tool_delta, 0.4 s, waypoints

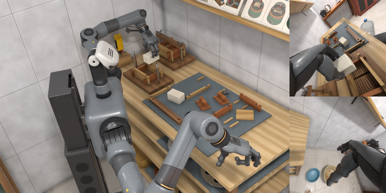R 212 877 751, 1 100 -1, 100 -1 -3, 96, tips 17 -13 122, 29 106 123, 6 107 125, -13 40 67. L -78 976 1731, 1 100 0, -63 1 77, 47, tips 16 -13 124, 26 -77 125, 6 -77 125, -14 -43 56. Base. Camera 1163, -7 60 80, 99 12 0

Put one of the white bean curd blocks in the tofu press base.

R500500500t500500500r500500500 L527558520500500505485t501488499i500506499m500505499r500500500 B500500500
